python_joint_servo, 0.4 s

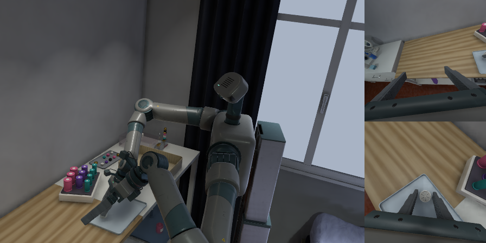R joints 91 9 -123 104 50 -51 -94, 600 70 45, 39 23 -89, 50 -87 0, 49. L joints -6 76 39 141 -109 94 29, 470 491 370, 67 11 -73, -8 -97 -22, 128. Torso joints 731. Base. Camera 139 1345 1059, 9 -93 -36, -99 -14 10
right.servo_j([1.594, 0.152, -2.143, 1.815, 0.874, -0.897, -1.637])
right.gripper.move(0.049)
left.servo_j([-0.106, 1.332, 0.674, 2.463, -1.899, 1.647, 0.511])
left.gripper.move(0.128)
torso.move(0.731)
base.move(0.000, 0.000, 0.000)

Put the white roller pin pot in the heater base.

right.servo_j([1.589, 0.150, -2.145, 1.813, 0.869, -0.897, -1.634])
right.gripper.move(0.009)
